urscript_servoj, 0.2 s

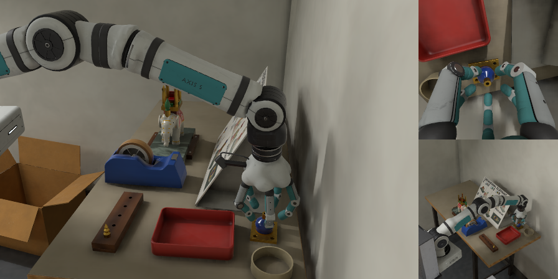R joints 12 64 47 8 65 -29, 795 -119 58, 9 11 -99, 96 25 11, 52, tips 0 -34 146, 33 -11 147, 20 27 146, -20 27 146, -32 -11 146. Torso joints 610. Camera 623 -812 547, 6 91 -41, 100 -6 1
servoj([0.2030, 1.1134, 0.8262, 0.1357, 1.1380, -0.5118])
rq_move(172)
set_thumb([0.000, -0.034, 0.146])
set_index([0.033, -0.011, 0.147])
set_middle([0.020, 0.027, 0.146])
set_ring([-0.020, 0.027, 0.146])
set_little([-0.032, -0.011, 0.146])
set_torso([0.610])

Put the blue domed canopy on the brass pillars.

servoj([0.2027, 1.1348, 0.8304, 0.1373, 1.1120, -0.5153])
